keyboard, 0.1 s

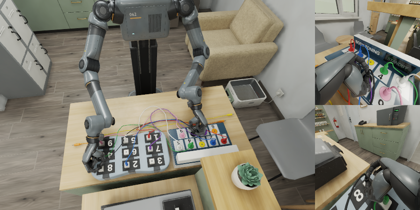R -253 857 189, 48 75 -45, -77 12 -63, 0, tips 16 34 107, 25 56 110, 6 45 63, -14 43 56. L 224 862 377, -39 75 -53, -88 -13 46, 0, tips 14 -34 107, 25 -56 110, 6 -45 63, -14 -43 56. Base. Camera 945, 2 84 54, 100 -3 0

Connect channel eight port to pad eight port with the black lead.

R> a2 i1 j1 x1 L> d1 i2 l2
